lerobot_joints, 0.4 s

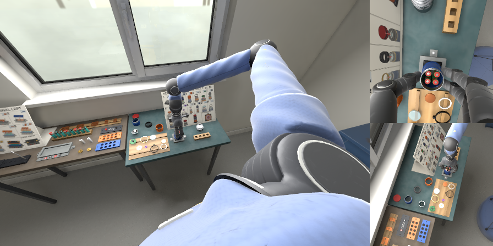R joints 96 55 -115 119 -71 -7 -11, 622 -334 73, 0 0 -100, -95 30 0, 43, tips 0 -33 176, 15 32 178, -15 33 178. Torso joints 670. Head -35 46. Camera 122 -53 766, 57 -39 -72, -57 -82 0
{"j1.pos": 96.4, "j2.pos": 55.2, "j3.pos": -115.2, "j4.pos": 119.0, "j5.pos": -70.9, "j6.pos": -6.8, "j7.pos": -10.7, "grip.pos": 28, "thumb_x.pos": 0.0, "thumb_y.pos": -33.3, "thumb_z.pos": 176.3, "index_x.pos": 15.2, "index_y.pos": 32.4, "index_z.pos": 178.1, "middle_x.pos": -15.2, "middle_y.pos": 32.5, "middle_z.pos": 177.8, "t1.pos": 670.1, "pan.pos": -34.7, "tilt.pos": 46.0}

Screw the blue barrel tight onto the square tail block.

{"j1.pos": 94.3, "j2.pos": 55.9, "j3.pos": -112.4, "j4.pos": 118.6, "j5.pos": -72.3, "j6.pos": -6.9, "j7.pos": 35.5, "grip.pos": 19, "thumb_x.pos": 0.0, "thumb_y.pos": -20.6, "thumb_z.pos": 172.7, "index_x.pos": 15.2, "index_y.pos": 23.1, "index_z.pos": 176.1, "middle_x.pos": -15.2, "middle_y.pos": 23.5, "middle_z.pos": 175.8, "t1.pos": 670.3, "pan.pos": -34.6, "tilt.pos": 46.0}
